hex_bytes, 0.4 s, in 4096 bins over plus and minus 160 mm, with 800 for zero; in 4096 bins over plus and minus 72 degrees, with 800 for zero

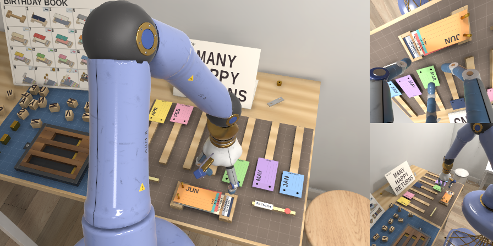R 37 823 485, 0 100 0, -37 0 93, 62, tips 0 -54 147, 27 16 147, -27 16 147. Base. Camera 896, -6 78 62, 100 7 0

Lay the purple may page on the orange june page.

54779181E80680345E8F5800800800800800800800800800800800800
